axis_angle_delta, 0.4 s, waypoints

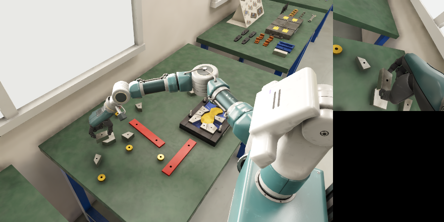R 662 -195 930, 2 0 -100, 76 65 2, 29, tips 15 17 124, 14 77 125, 6 45 63, -10 42 56, -22 41 51. Base. Camera 177 309 1696, 26 -67 -69, -92 -38 2

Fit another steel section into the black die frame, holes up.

position: -12.9 -10.8 0.2; rotation: 0.04 -0.02 -1.00 17.1; gripper: 1.3; thumb: 0.2 2.2 -0.5; index: 0.3 -2.2 -0.5; middle: 0.0 0.0 0.0; ring: -0.1 0.0 -0.1; little: 0.0 0.0 0.0
base: 0.0 0.0 0.0
